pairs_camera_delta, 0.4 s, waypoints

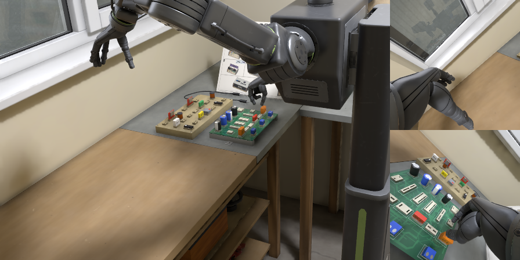R 235 -103 1791, 10 90 43, -85 -15 50, 8, tips 12 23 104, 13 54 105, 5 35 78, -9 36 50, -18 34 44. L -205 -173 1243, 9 89 44, 86 16 -49, 81, tips 13 10 103, 18 -89 104, 3 -90 105, -11 -90 102, -24 -88 86. Base. Camera 796, -9 -89 -44

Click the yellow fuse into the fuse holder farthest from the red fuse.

R: position x=-159 y=+6 z=-7 rotation rx=+0.3 ry=-0.1 rz=+0.2 grip=+1 thumb thumb_x=+1 thumb_y=+1 thumb_z=+0 index index_x=+0 index_y=+1 index_z=+0 middle middle_x=+0 middle_y=+1 middle_z=-15 ring ring_x=+0 ring_y=-2 ring_z=+6 little little_x=+1 little_y=-1 little_z=+5 | L: position x=-1 y=+1 z=+1 rotation rx=+0.0 ry=+0.1 rz=-0.1 | base forward=+0 left=+0 turn_left=+0.0
